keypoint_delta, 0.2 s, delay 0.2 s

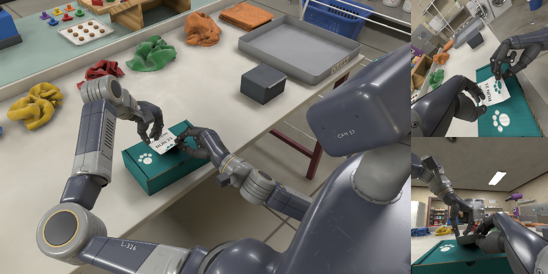R -66 662 656, -85 41 32, -6 -69 72, 0, tips 15 47 122, 24 59 125, 6 59 124, -10 43 56, -22 42 51. L -150 657 681, -2 100 -2, -57 -3 -82, 10, tips 15 -34 125, 23 -59 125, 6 -59 125, -10 -40 66, -22 -39 60. Base. Camera 1555, 0 69 72, 100 0 0

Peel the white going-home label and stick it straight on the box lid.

R500500500500500499500500499t501503499i499498500m500498499r500500500l500500500 L510524506497499497502499505t500500500m500500500r500500501l500501500
